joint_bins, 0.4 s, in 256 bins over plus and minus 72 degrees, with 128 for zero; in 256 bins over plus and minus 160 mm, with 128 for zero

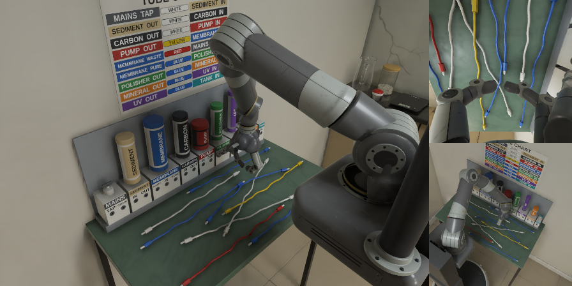R joints -26 61 -44 110 -99 -48 129, 549 -87 954, 0 0 -100, 100 3 0, 13, tips 0 -19 158, 30 125 157, 0 17 160, -30 125 157. Torso joints 970. Base. Camera -140 623 1715, 65 -52 -55, -63 -78 0

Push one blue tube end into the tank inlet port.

145 130 123 125 129 122 132 21 128 128 128 128 128 128 128 128 128 128 128 128 128 128 128 128
